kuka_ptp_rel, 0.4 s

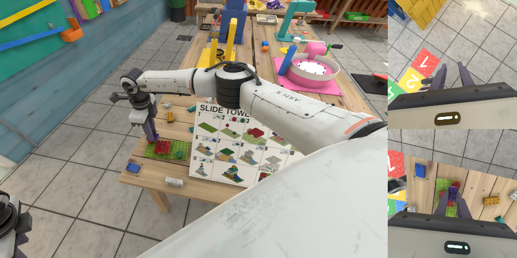R joints 78 7 -93 48 -96 79 -11, 584 -78 84, 0 0 -100, 79 -61 0, 24. L joints 31 50 -46 116 41 -115 -43, 373 355 89, -2 39 -92, 100 4 0, 37. Torso joints 387. Base. Head -29 50. Camera 137 -37 611, 56 -31 -77, -48 -88 0

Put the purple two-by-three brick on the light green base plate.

R: PTP_REL {A1 -1.35, A2 -2.75, A3 -0.71, A4 -1.40, A5 -0.77, A6 -1.28, A7 -1.02}
R: GRIP(0.0)
